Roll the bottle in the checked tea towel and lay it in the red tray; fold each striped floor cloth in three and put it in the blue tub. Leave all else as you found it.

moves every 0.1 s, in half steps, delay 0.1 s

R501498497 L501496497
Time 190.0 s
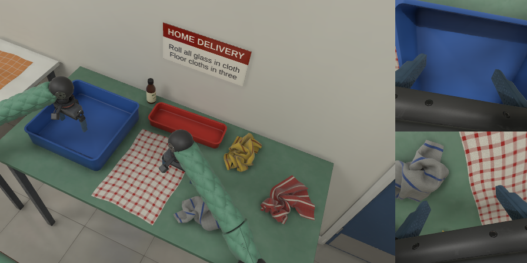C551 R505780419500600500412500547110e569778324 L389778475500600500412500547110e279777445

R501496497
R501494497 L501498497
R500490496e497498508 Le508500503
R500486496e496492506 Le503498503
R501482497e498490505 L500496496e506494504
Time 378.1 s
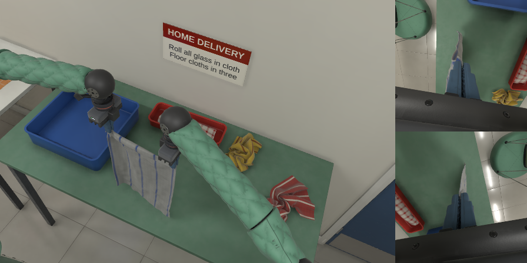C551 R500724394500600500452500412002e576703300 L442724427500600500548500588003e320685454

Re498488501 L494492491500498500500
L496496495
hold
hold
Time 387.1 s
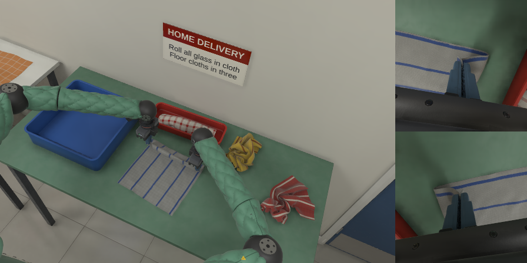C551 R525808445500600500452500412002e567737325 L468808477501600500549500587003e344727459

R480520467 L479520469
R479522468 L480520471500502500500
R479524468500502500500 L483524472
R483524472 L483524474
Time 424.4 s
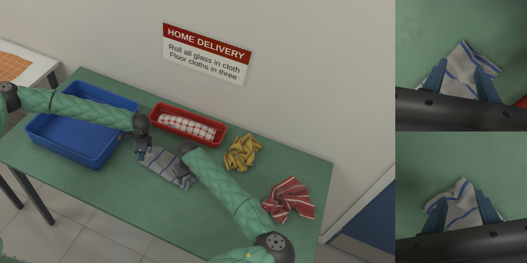C551 R513809430501600500414501449047e570720322 L463810461500600500505500600047e339725459

R501496497500466500500 L494496500500534500500
R502496499500466500500e495502510 L494496502500536500500
R502496499500466500500 L494496502500536500500
R501496497500466500500 L494496502500534500500
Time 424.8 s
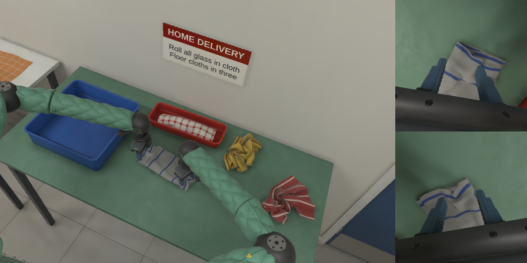C551 R514809430500600500430500428050e570720321 L462809462500600500531500595050e338725459

R501496497500472500500 L494496502500526500500
R499496498500478500500 L496498500502520499500
L496498500
L497498499500504500500e511500500
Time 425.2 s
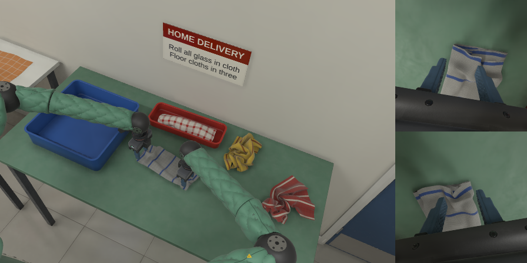C551 R515809430500600500447500415050e570720321 L462809462500600500550500586050e338725459

hold
hold
R496508500501500497500 L499506498
R491520504501500497504 L500518500501500497504
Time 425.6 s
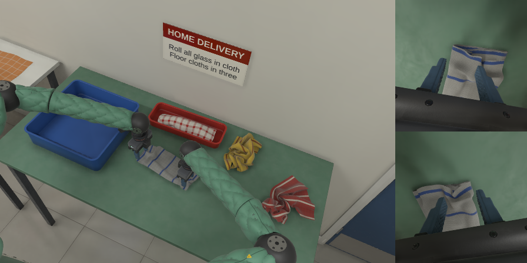C551 R515809430500600500448500414050e570720321 L462809462500600500552500585050e338724459

R487530505504500499500e487520527 L502532499503500497500
R488534507506500498505e487518527 L503536501506500498506
R491532504506500498500 L502534499506500498500
R494526500503500497500 L499528498
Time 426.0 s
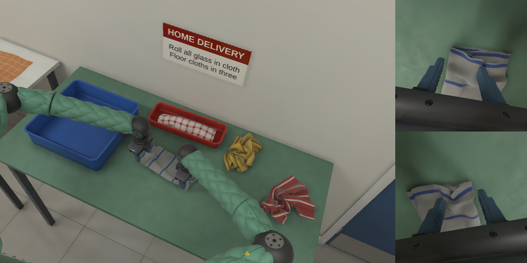C551 R513815431502600502448503414055e569722323 L463815463501600503552497585056e339727459

R496518500 L499518498
R497516499 L497516499501500497500
R497514499 L497512499
R497510499 L497510499
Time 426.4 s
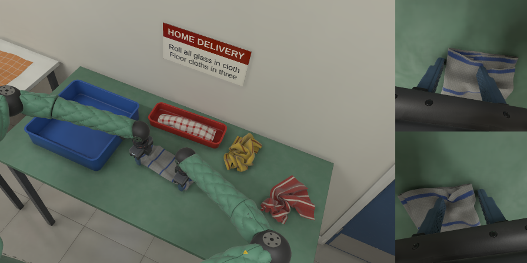C551 R513821431503600503448504415055e569724324 L463821463502600504552496585056e339731459

hold
R499502498 L497504499
hold
hold
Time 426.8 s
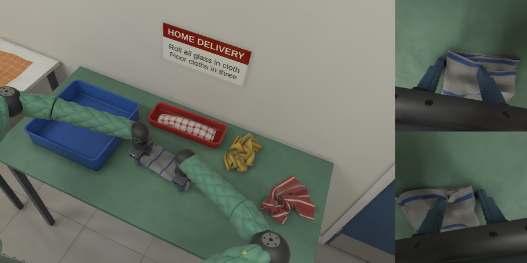C551 R512822431503600504448505415055e569725324 L463822463503600504552495585056e339731459

R501502502500500500495 L501504502500500500494
R501502504 L501504504
R502502506502500499493 L501504504500500500493
R502502506502500499493 L501504504500500500493
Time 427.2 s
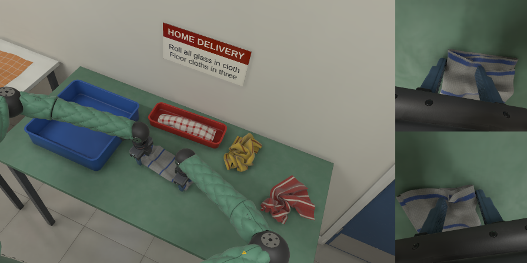C551 R513822432503600504448505414048e568725325 L463822463503600505552494585049e340732458

R502502506 L501504504
R502502506502500499493 L500504504502500499493
R502502506 L500504504
R501502502502500499493 L501502502500500500494
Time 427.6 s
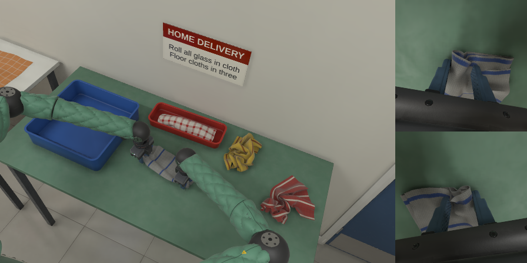C551 R513822433504600505449506414036e568726325 L464822465504600506552493585035e340732458

R501502504 L501504502500500500500
R501502504502500499495 L501504502502500499495
R502502506502500499500 L501504504
R501502504502500499495 L501504502502500499495
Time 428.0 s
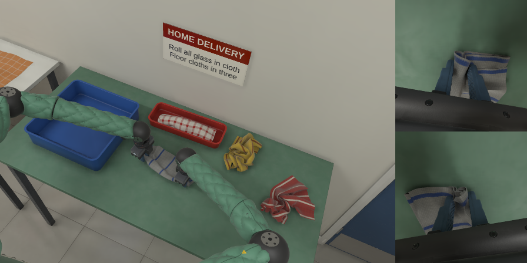C551 R514822434505600507449508414024e568726325 L464822466504600507552492585024e340731459

R501502504504500499500 L501504504501500497500
R501502502504500499495 L500504504503500497494
R503502503503500497500 L500502504504500499500
R503502503503500497496 L501504502504500499495
